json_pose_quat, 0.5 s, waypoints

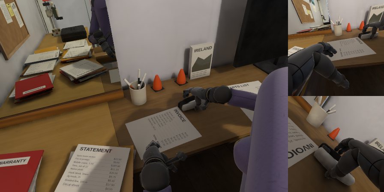R 450 -487 30, 30 -18 -94, 80 -49 35, 68, tips 17 0 106, 26 84 107, 7 84 107. L 432 -100 84, -22 -49 -84, -88 48 -4, 83, tips 17 11 104, 26 -92 107, 7 -92 107. Camera 269 265 668, 41 -68 -61, -88 -46 -8
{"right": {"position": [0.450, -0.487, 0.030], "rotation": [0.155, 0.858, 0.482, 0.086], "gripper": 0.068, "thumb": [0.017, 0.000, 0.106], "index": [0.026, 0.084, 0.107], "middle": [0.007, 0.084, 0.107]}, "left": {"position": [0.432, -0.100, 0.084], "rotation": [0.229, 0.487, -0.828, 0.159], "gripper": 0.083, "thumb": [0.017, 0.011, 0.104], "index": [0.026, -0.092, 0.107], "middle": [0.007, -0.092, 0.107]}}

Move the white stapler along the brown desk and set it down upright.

{"right": {"position": [0.450, -0.487, 0.027], "gripper": 0.039, "thumb": [0.017, 0.016, 0.106], "index": [0.026, 0.074, 0.107], "middle": [0.007, 0.077, 0.107]}}
